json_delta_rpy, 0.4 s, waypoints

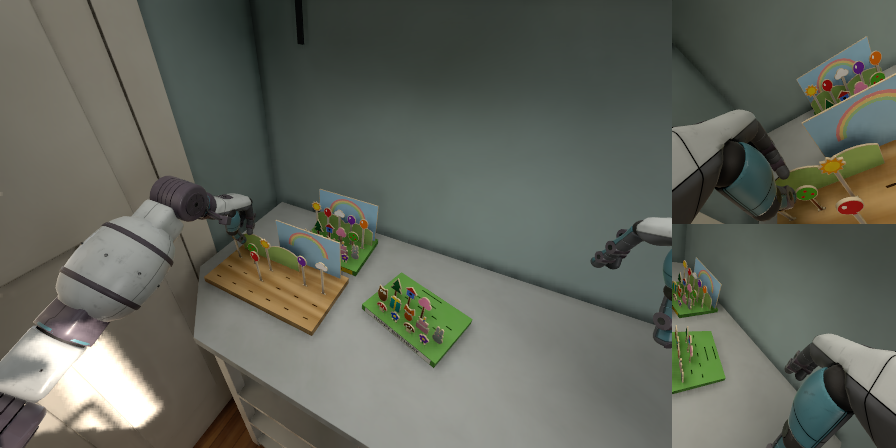R 546 -391 323, 0 0 -100, 100 0 0, 119, tips 21 -14 152, 30 130 154, 6 130 155. L 823 350 136, 15 -3 -99, -97 21 -15, 3, tips 21 -41 153, 24 -75 155, 9 -54 93. Base. Head 7 37. Camera 187 11 685, 79 10 -61, 13 -99 0

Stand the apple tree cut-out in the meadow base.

{"right": {"position": {"x": 0.1, "y": -0.1, "z": -0.2}}, "left": {"position": {"x": -1.2, "y": -8.7, "z": -39.5}, "rotation": {"roll": 0.9, "pitch": 2.9, "yaw": 0.3}, "grip": 0.03, "thumb": {"thumb_x": -0.1, "thumb_y": 0.2, "thumb_z": 0.0}, "index": {"index_x": 0.5, "index_y": -0.8, "index_z": 0.3}, "middle": {"middle_x": 0.0, "middle_y": 0.0, "middle_z": 0.1}}, "base": {"forward": 0.1, "left": 0.0, "turn_left": 0.0}}
